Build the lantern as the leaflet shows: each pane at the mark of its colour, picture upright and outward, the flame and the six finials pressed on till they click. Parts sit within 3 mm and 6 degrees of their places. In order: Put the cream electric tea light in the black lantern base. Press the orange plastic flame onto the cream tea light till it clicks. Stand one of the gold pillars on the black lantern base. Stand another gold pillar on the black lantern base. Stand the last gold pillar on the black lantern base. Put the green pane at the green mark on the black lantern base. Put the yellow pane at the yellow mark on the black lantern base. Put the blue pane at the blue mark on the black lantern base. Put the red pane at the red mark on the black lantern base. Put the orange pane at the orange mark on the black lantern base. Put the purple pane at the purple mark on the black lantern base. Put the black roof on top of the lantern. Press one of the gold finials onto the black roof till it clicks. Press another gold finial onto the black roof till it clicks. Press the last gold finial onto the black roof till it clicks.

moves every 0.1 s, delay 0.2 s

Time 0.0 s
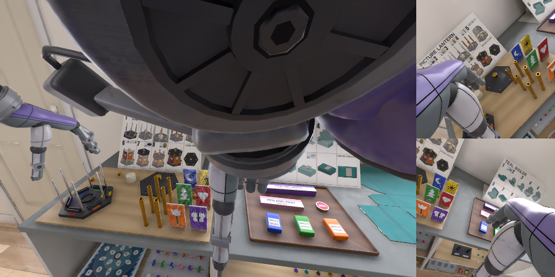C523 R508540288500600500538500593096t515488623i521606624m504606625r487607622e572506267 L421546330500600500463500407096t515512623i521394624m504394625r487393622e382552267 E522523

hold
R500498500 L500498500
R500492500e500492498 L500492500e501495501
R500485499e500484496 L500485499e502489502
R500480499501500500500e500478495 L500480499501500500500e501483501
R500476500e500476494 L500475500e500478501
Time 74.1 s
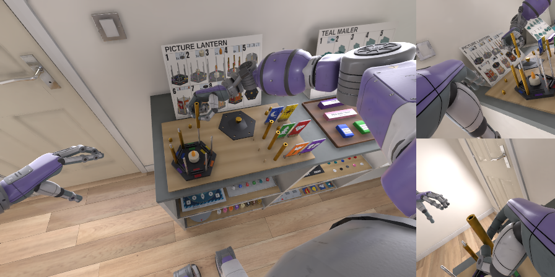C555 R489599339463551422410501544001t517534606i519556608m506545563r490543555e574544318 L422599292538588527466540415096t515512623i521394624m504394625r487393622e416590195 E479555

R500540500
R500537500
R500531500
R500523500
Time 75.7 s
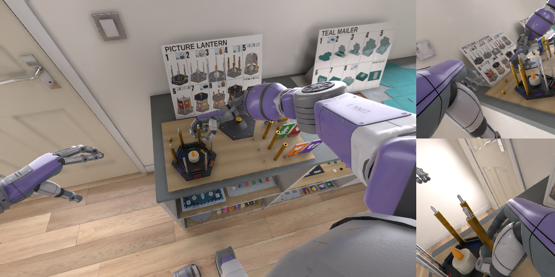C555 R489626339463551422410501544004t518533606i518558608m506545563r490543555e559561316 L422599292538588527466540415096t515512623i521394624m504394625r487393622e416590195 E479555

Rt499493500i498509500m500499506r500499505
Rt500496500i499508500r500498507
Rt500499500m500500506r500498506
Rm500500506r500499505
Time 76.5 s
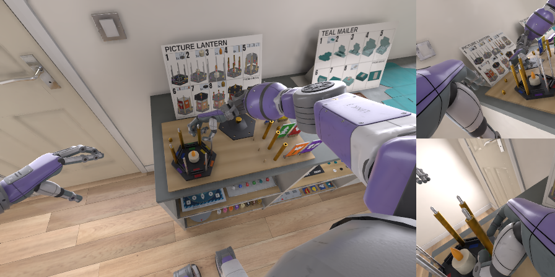C555 R490625340463551422410501544015t517526607i517568607m506544573r490540565e559561316 L422599292538588527466540415096t515512623i521394624m504394625r487393622e416590195 E479555

R509471511503496499500
R510458507506493498500e519465510
R516448503513485496500
R522447500519477494500
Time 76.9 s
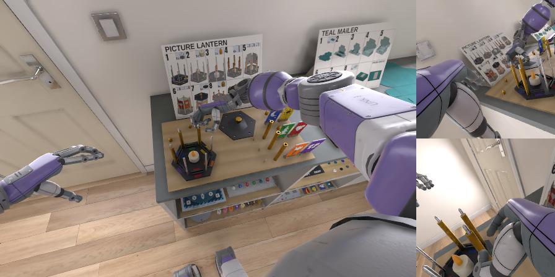C555 R494613345468555423408500539015t517526607i517568607m506543574r490540566e563552319 L422599292538588527466540415096t515512623i521394624m504394625r487393622e416590195 E479555

R526458499523473495500
R528469499525471497500
R529475498526470500500
R527478498524472502500
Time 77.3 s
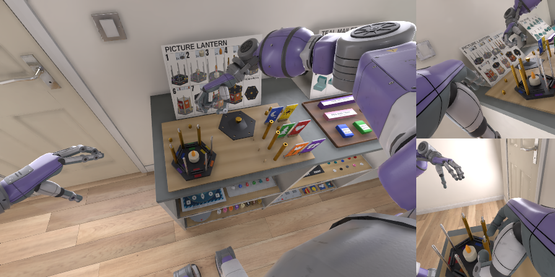C555 R506595345499580440400499501015t517526607i517568607m506543574r490540566e571533321 L422599292538588527466540415096t515512623i521394624m504394625r487393622e416590195 E479555

R522483499518479503500
R514490499511486502500
R506496500505493501500
hold
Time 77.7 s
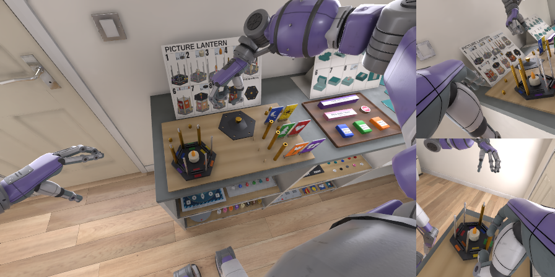C555 R515589346510593465404500472015t517526607i517568607m506543574r490540566e577527319 L422599292538588527466541415096t515512623i521394624m504394625r487393622e416590195 E479555

R500500500
hold
Ri500500501
Rt500498504i500504506m500500504
Rt500488513i500515515m499505522
Rt500475517i502528516m498528543
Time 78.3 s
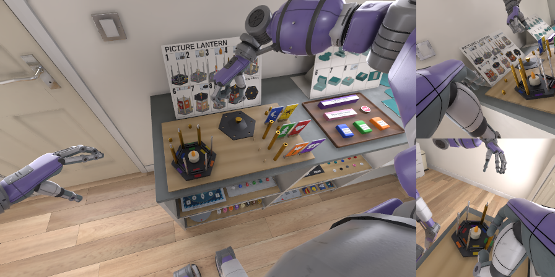C555 R516588346511594468405500468015t517526607i517568608m506543574r490540566e578526319 L422599292538588527466540415096t515512623i521394624m504394625r487393622e416590195 E479555

Rt500470512i505530509m499552544
Rt500474504i505518502m499552527
Rt498485499i505506500m502537508
Ri503504500m502518501
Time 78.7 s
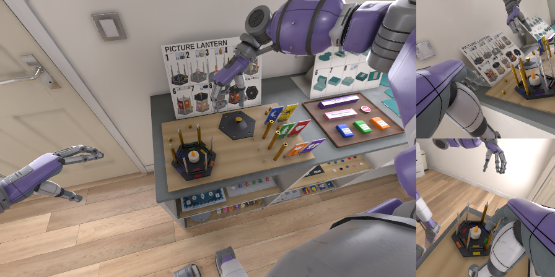C555 R516588346511594468405500468077t517498624i520600625m504580623r490540566e578526319 L422599292538588527466540415096t515512623i521394624m504394625r487393622e416590195 E479555

hold
Rt499499500m501503500
R501499500t499508502i500498501m500498500
R502495500t499514502i500493501m500491500
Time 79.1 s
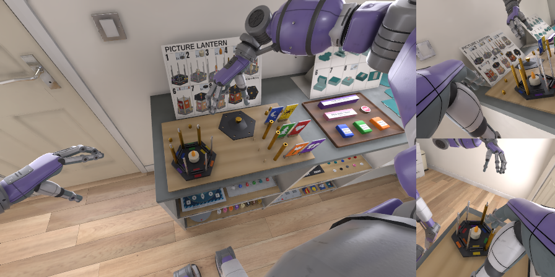C555 R516588346511594468405500468096t516488623i524605625m506606626r490540566e578526319 L422599292538588527466540415096t515512623i521394624m504394625r487393622e416590195 E479555

R504492500501499500500t500516501i500488500m500488499
R513498501503498501500t500511500i500488500m500490499
R524508503506497502500t500509499i500490499m500489499
R536516504508496503500t500511500i500489500m500488500
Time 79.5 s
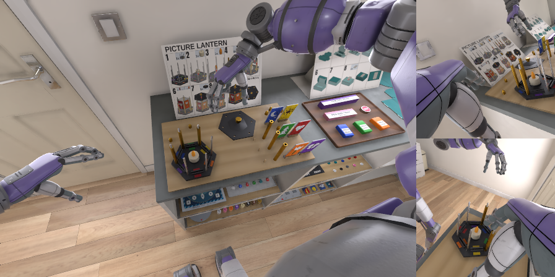C555 R517586346511594469406500467078t515503625i524594626m506596625r490540566e581525317 L422599292538588527466540415096t515512623i521394624m504394625r487393622e416590195 E479555

R543519505509495504500t500514500i500488500m500488500
R546521505510494504500t500513500i500487500m500488500
R546521505510494504500t500510500i500488500m500488500
R546521504510495504500t500509500i500488500m500488500
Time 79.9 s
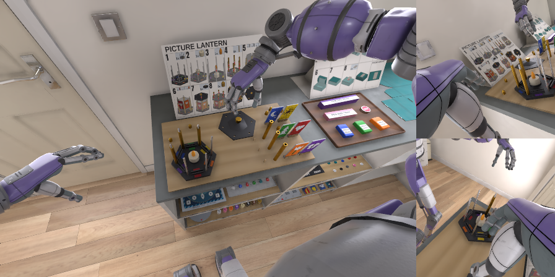C555 R531592348508598480407500462054t515514625i524582625m506584625r490540566e589527313 L422599292538588527466540415096t515512623i521394624m504394625r487393622e416590195 E479555

R544520504509495504500t500507500i500495500m500489500e518503484
R535521504507496504500t500503500i500495500m500495500e511503489
R523522503505497503500i500499500
R513526502503498501500t500504499i500496500m500499500r500500499
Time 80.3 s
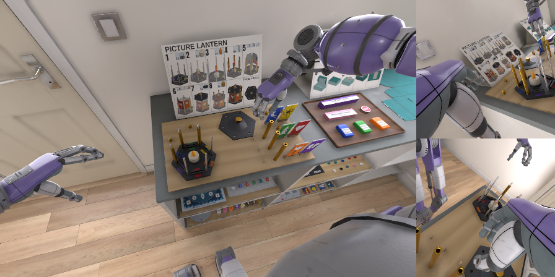C555 R553603351502600496411500454027t515527625i524569625m506568625r490540566e599530304 L422599292538588527466540415096t515512623i521394624m504394625r487393622e416590195 E479555

R504529501t500502500i500498500m500498500r501500500
R500525500t500503499
R500516500t501507498i499497499m500496499r500500498
R500508500t500499500i500501500m500499500r499500500
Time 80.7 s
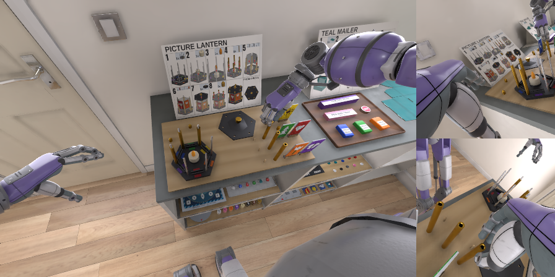C555 R558614351500600500412500452022t515529624i524565625m506566625r490540566e597534305 L422599292538588527466540415096t515512623i521394624m504394625r487393622e416590195 E479555

Ri500501500
hold
Rr500500501
Rt500502500i500498500m500498500
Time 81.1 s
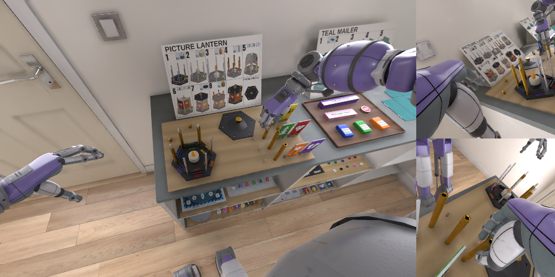C555 R558618352500600500412500452020t515530624i523565625m506565625r490540565e597535306 L422599292538588527466540415096t515512623i521394624m504394625r487393622e416590195 E479555

Rt500504500i500496500m500496500
Rt500504500i500496500m500496500
Rt500504500i500496500m500496500
Rt500503500i500496500m500496500
Rt500503500i500496500m500496500
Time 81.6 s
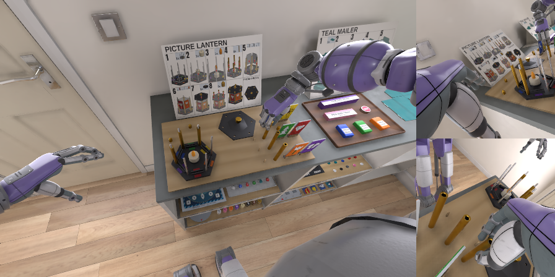C555 R558617352500600500412500452014t515532624i523562625m506561625r490540566e597535306 L422599292538588527466540415096t515512623i521394624m504394625r487393622e416590195 E479555

Rt500503500i500495500m500495500
Rt500504500i500495500m500495500
Rt500499500i500495500m500498500
Rt500503499i500499499m500499499
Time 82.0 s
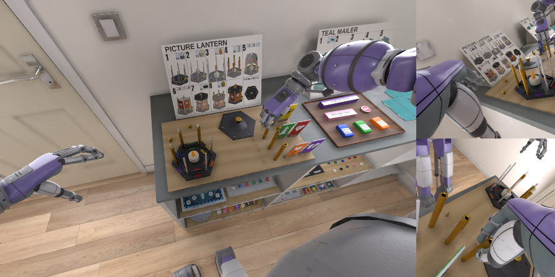C555 R558617352500600500412500452008t515535624i524558625m506557625r490540566e597535306 L422599292538588527466540415096t515512623i521394624m504394625r487393622e416590195 E479555

Rt501510497i499497498m500496498r500500498
Rt502517495i499495498m499494497r500500497
Rt501515495i498494498
R500498500i498492498m499493497r500500497
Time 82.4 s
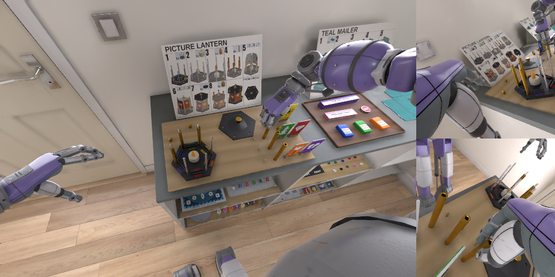C555 R558617351500600500412500452004t516536624i524556625m506555625r490540565e597535306 L422599292538588527466540415096t515512623i521394624m504394625r487393622e416590195 E479555

R500488500i498492497r500500497
R499477499t500509497i499493497m500494497
R494472496r500501497
R486471493t500510497i499494498
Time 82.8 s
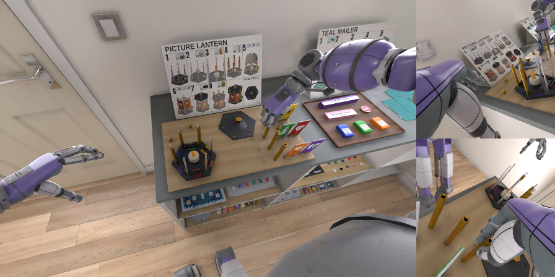C555 R558615351500600500412500452003t516538624i524556626m505555625r490540562e597534305 L422599292538588527466540415096t515512623i521394624m504394625r487393622e416590195 E479555

R475477486t500511496m500495498r500501497
R465481481499500501500
R459481477
R458481476499500502500t500511496m500494497r500501498e501492499
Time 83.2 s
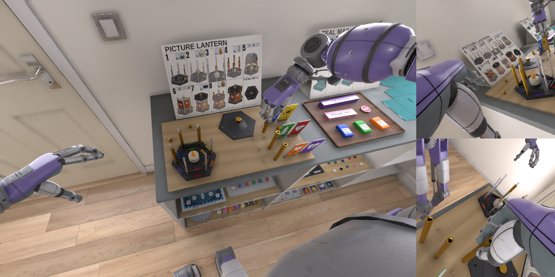C555 R549603347500600500412500452003t516537624i524555625m506555625r490541558e601529302 L422599292538588527466540415096t515512623i521394624m504394625r487393622e416590195 E479555

R457481476t500512496i498493497e498492502
R456481476t500514495i498492497m500493496r500501499e495493505
R458483476499500502500t501515495e492495508
R457481476i498492497r500501500
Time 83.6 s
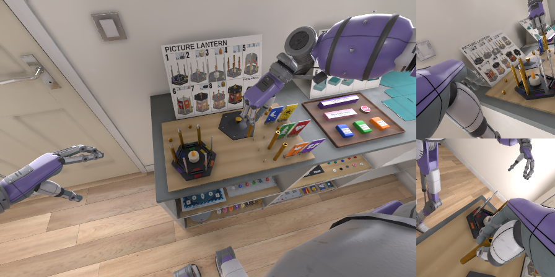C555 R530594337498600499412498452003t515537624i524555625m506555625r490542556e600526303 L421599292538588527466540415096t515512623i521394624m504394625r487393622e416590195 E479555

R458481477m500492497
R458481477500500502500
R458482476
R458481476499500501500
